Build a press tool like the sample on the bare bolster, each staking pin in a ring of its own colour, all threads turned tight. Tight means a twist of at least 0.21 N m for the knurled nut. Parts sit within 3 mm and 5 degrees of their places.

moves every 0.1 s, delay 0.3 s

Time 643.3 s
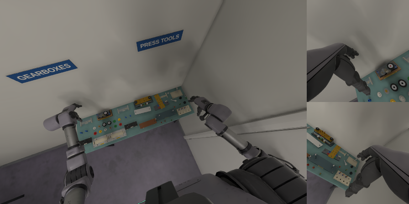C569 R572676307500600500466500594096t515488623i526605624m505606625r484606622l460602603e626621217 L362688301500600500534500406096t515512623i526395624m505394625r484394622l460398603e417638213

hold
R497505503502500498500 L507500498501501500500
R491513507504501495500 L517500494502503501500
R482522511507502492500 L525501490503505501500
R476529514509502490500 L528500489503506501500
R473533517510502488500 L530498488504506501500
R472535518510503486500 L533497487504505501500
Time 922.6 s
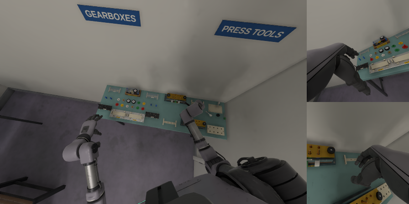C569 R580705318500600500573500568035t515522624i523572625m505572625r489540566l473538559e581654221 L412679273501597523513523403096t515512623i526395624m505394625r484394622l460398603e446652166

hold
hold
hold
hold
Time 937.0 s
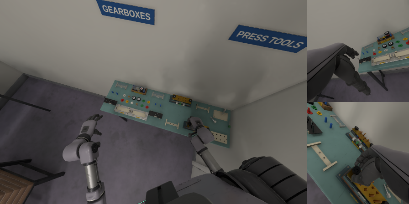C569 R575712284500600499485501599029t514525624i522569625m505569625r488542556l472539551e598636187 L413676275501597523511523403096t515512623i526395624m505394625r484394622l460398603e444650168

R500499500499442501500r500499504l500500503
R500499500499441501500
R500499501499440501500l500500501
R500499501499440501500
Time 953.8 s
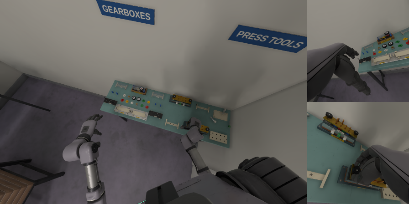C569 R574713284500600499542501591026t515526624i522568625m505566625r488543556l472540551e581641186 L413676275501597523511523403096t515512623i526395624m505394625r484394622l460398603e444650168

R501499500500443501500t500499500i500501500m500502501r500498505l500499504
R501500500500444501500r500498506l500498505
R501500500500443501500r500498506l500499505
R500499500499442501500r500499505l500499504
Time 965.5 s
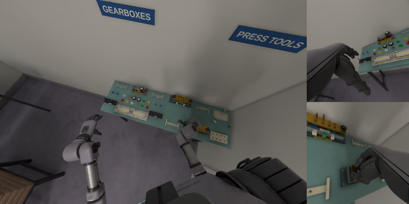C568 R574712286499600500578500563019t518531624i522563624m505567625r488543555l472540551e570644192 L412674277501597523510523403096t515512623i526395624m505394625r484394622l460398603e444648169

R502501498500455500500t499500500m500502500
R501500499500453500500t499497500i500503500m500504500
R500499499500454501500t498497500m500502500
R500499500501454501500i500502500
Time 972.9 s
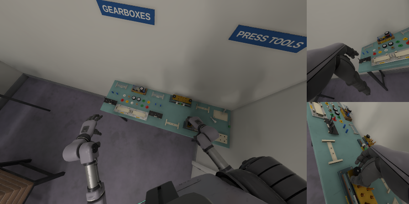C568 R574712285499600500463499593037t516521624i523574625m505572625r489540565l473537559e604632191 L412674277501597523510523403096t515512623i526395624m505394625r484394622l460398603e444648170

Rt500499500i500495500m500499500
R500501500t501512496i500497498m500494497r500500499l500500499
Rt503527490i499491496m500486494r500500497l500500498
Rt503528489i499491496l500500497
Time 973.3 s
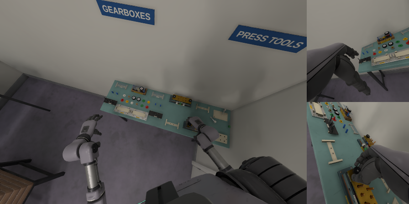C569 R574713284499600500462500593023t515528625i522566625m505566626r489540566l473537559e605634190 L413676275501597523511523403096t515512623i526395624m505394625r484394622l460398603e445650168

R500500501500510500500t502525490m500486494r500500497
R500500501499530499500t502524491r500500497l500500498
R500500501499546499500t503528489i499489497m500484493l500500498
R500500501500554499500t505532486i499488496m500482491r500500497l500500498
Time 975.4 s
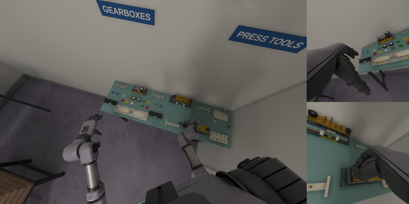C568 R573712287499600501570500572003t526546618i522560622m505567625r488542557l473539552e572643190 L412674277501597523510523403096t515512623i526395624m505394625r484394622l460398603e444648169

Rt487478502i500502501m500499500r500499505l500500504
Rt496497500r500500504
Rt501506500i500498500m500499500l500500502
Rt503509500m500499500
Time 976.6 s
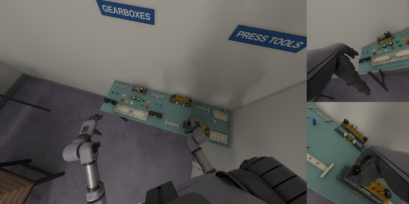C569 R574714284500600499512501599033t515522624i523571625m505570625r489540566l473538560e586639185 L413676275501597523511523403096t515512623i526395624m505394625r484394622l460398603e444650168

R499500500
hold
Rt501503500i500498500m500497500
Rt501506500i499494500m500494500
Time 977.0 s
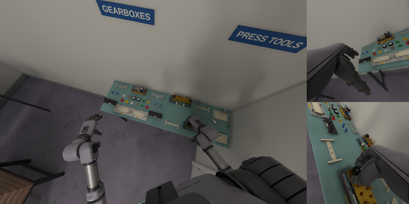C569 R574713284500600500463500593034t514522624i523571625m505571625r489540566l473538560e604634190 L413676275501597523511523403096t515512623i526395624m505394625r484394622l460398603e444650168

Rt500509500i499491500m500491500
Rt500507500i500496500m500495500
Rt500499500i500499500m500499500
Rt501513496i500494498m500494497r500500499l500500499
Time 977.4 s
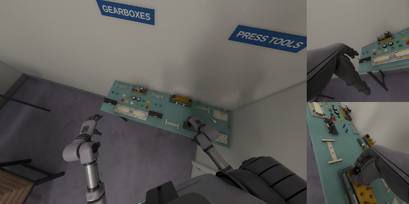C569 R574713284499600500463500593026t515526624i522567625m505567625r489540566l473538560e605634190 L413676275501597523511523403096t515512623i526395624m505394625r484394622l460398603e445650168

Rt503528490i499486496m500487494r500500497l500500497
Rt505539482i498481493m500481491
R500500500500510500500t503531487i499485495m500484493r500500497l500500497
R500500501500530500500t502525490i499488495m500486494r500500497l500500498
R500500501499546500500t503528488i499486495m500484493l500500498
R501500501499553499500t506532486i499485495m500482492r500500497l500500498
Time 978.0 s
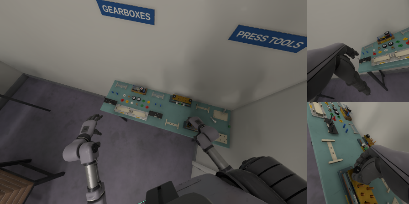C569 R574714283499600500463500593019t516530624i522563625m505565625r489540563l473538557e605634190 L413676275501597523511523403096t515512623i526395624m505394625r484394622l460398603e445650168

R503501501500555499500t508536483i499484494m500479490l500501498
R502501500500557499500t510536483r500501497l500501498
R502500500500545499500t513536483l500501498
R504500498499525498500i499488495m500478490r500501498
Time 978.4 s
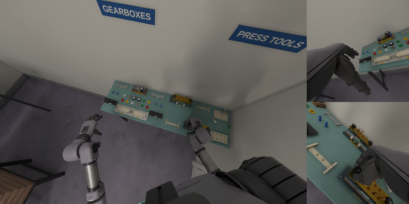C568 R574712285499600499515501599019t511530623i522562625m505566625r489540560l473538554e589637187 L412674277501597523510523403096t515512623i526395624m505394625r484394622l460398603e444648170

Rt506535483i499489496m500474488r500501499l500501499
R506501493498502499500t498520490i499491497m500478491r500501499l500501499
Ri499489496r500501499l500501499
Rt498511494i500494497m500488495
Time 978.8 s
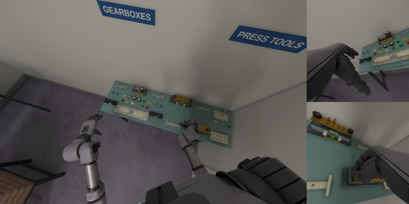C568 R573712287499600502568500573000t522547618i521553621m505565625r488541557l473539552e572643190 L412674278501597523510523403096t515512623i526395624m505394625r484394622l460398603e444648169

Rt500501499i500499499m500499499r500499500l500499501
Rt500500499i500499499m500501499r500499501l500499501
R504502492t499498500i500498499m500501499
Ri500498499m500501500
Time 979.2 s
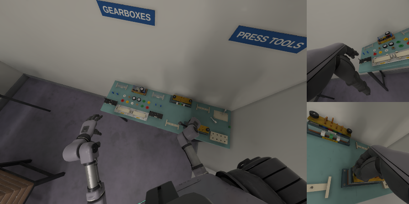C568 R573712287499600501569500572000t522547619i521555623m505564626r488543556l472540551e572643191 L412674278501597523510523403096t515512623i526395624m505394625r484394622l460398603e444648169

Rt497497501i500499499m500501500
Rt496493502i500501499m500504500
Rt492480505i501509500m500506499r500499504l500499503
Rt490472507i501512501m500505500r500499505l500499505
Rt485468507m500501500r500498506l500499505
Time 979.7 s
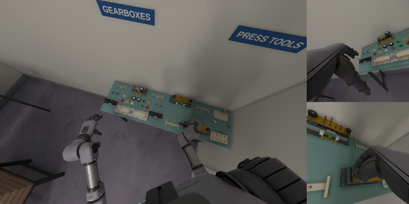C568 R573712287499600501570500572001t526547617i522559624m505567626r488542557l473539552e572643190 L412674277501597523510523403096t515512623i526395624m505394625r484394622l460398603e444648169

Rt486470504i500504501r500499505l500500504
Rt492490501i500501501r500500504l500500503
Rt501505500m500499500
Rt504510500
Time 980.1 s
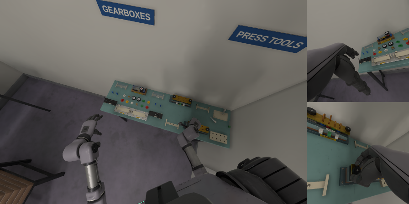C569 R574714284500600500570500572037t515519624i523570624m505572625r489540563l473538557e573644189 L413676275501597523511523403096t515512623i526395624m505394625r484394622l460398603e445650168

R500500500500490500500t504508500
R500501500500470500500
R501501499500453500500
R501500498500447501500t500501500
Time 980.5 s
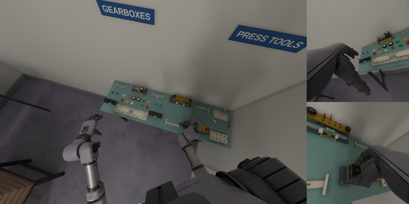C569 R574713284500600500569500573036t514520624i523571625m505571625r489540566l473538559e573644189 L413676275501597523511523403096t515512623i526395624m505394625r484394622l460398603e445650168

R500500498500446501500
R500500499500445501500
R500500499501455501500i500496500
R500500500501475501500i500499500m500501501
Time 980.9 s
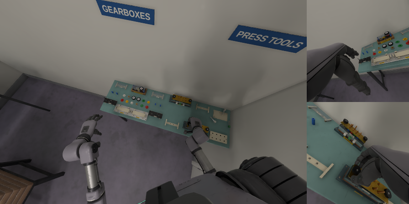C569 R574714284500600499513501599035t515522624i523574626m505570625r489540566l473538559e586639185 L413676275501597523511523403096t515512623i526395624m505394625r484394622l460398603e444650168

hold
hold
Rt500503500i500496500m500496500
Rt500506500i499493500m500493500
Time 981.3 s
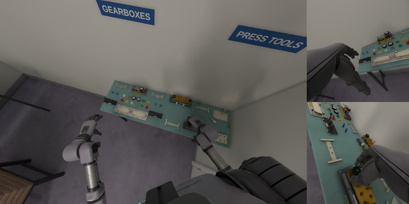C569 R574713284500600500462500593033t515523624i523570625m505571625r489540566l473538559e604634190 L413676275501597523511523403096t515512623i526395624m505394625r484394622l460398603e444650168

Rt500510500i500495500
Rt500505500i499494500m500494500
Rt501501499i500498499m500498499
Rt502514496i499492498m500492497r500500499l500500499
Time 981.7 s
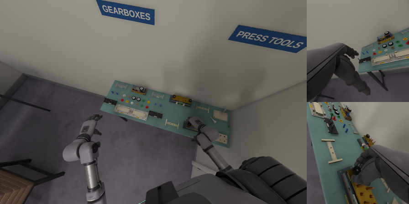C569 R574713284500600500462500593025t515526624i522566626m505566626r489540566l473538559e605634190 L413676275501597523511523403096t515512623i526395624m505394625r484394622l460398603e445650168

R500501499t503530489i499486495m500486494r500500497l500500497
Rt505540481i498480492m500481490
R500500500500510500500t505538482r500500497l500500498
R500500500499530500500t506538482i498480492m500480490r500500497l500500498
R500500501499546500500l500500498
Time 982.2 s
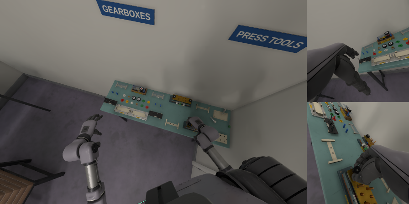C569 R574713284500600500462500593020t514529624i522564625m505564625r489540564l473538557e605634190 L413676275501597523511523403096t515512623i526395624m505394625r484394622l460398603e445650168

R501501501500553499500m500478490r500500497l500500498
R503501501500556499500
R502501500500557499500t511537483i499483493r500501497l500501498
R503500499499546499500t515536484i499484494m500479490l500501498
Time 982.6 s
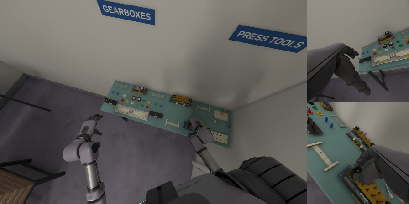C568 R573712285499600499505501600018t510530624i522561625m505565625r489540560l473538555e594635187 L412674277501597523510523403096t515512623i526395624m505394625r484394622l460398603e444648170

R503500498499527499500t520534486i499487496m500481492l500501498
R505501496t517533486i499491497m500481492r500501499
Rt507528488i500495498l500501499
Rt496514494i499491497m500481493r500501499
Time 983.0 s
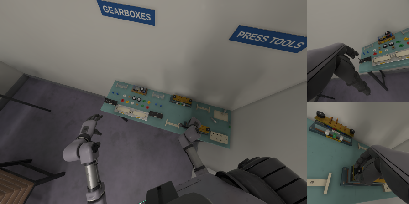C568 R573712287498600501566501575016t509531624i521557623m505566626r488541557l473539552e574642189 L412674277501597523510523403096t515512623i526395624m505394625r484394622l460398603e444648169

Rt497510496i499492497m500484494r500501500
Rt495498500i500500499m500492496r500499503l500499503
Rt493484504i501511501m500503499r500497507l500499505
Rt492477505i501515502m500507500r500499506l500500506
Rt491474505m500508500r500499506l500499505
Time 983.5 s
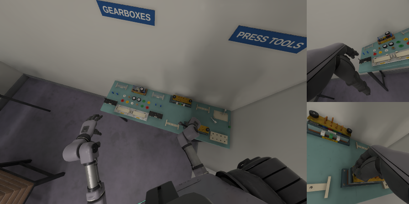C568 R573712287499600501569500572000t523546620i521556624m505563626r488543556l472540551e572643190 L412674278501597523510523403096t515512623i526395624m505394625r484394622l460398603e444648169

Rt489471505m500505500r500500504
Rt488469504l500499502
Rt487476501
Rt497499500
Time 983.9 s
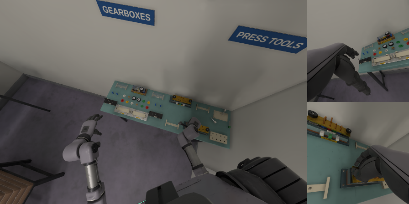C568 R574711288499600501569500572014t524541620i522569625m505570626r489541563l473539558e572643191 L413674278501597523510523403096t515512623i526395624m505394625r484394622l460398603e444648169

Rt502509500i500497499m500499500
Rt504511500
Rt503507500i500497499
hold
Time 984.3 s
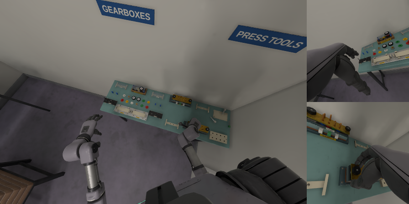C569 R574713284500600500569500572046t511511624i523573626m505571625r489540566l473538560e573644188 L413676275501597523511523403096t515512623i526395624m505394625r484394622l460398603e445650168

hold
Ri500501500
hold
hold
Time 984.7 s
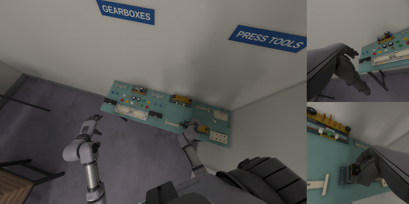C569 R574714284500600500569500572033t515523625i523570625m505571625r489540566l473538560e573644189 L413676275501597523511523403096t515512623i526395624m505394625r484394622l460398603e445650168

R500489500
R500479500
R500481500
hold
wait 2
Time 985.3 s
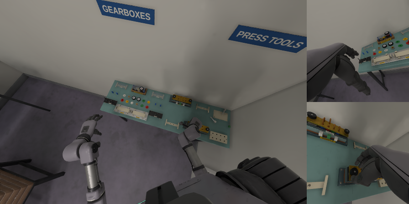C569 R574708284499600500569500572033t515523625i523571625m505570625r489540566l473538560e573644188 L413676275501597523511523403096t515512623i526395624m505394625r484394622l460398603e445650168

R501490501
R504480501500501500500
R515478502500504500500
R528485503500506500500t500502500m500498500
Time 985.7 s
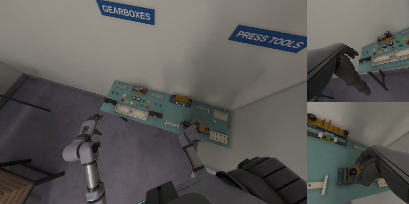C569 R574707284499600500569501572033t515523625i523571625m505570625r489540566l473538560e573643187 L413676275501597523511523403096t515512623i526395624m505394625r484394622l460398603e445650168

R541499504501508500500t500505500i500497501m500495500
R547513504501510500500t500505500
R550521504501511501500i500496500
R550522506501511501500t500504499m500498499
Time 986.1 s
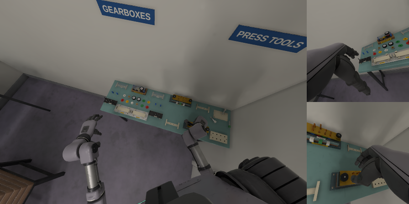C568 R582699287499600500574501568032t515524625i523571625m505569625r489540566l473538560e579641189 L413674277501597523510523403096t515512623i526395624m505394625r484394622l460398603e444648170

R549521506501510500500t501510498i500495499m500495499r500500498l500500498
R549522505501511500500t500499500i500498500m500500501r500499500l500499500
R550522505501511500500t500497501m500502501r500500501
R550522505501511500500l500500501
